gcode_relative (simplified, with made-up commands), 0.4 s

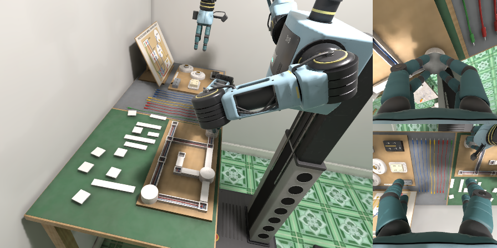R 391 -266 360, 0 0 -100, 0 100 0, 112, tips 19 -66 131, 19 66 131, -19 66 131, -19 -66 131. L 273 -62 60, 0 0 -100, -51 -86 0, 17, tips 19 17 131, 19 -17 130, -19 -17 130, -19 17 130. Base. Camera 340 716 658, 6 -79 -62, -98 -15 10

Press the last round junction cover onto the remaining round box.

T1 G91 G1 X-0.3 Y0.2 Z0.2
T2 G91 G1 X-0.2 Y0.1 Z-14.5 A0.0 B0.0 C0.0 S19.8
T2 M100 (index) 0.0 0.9 0.3
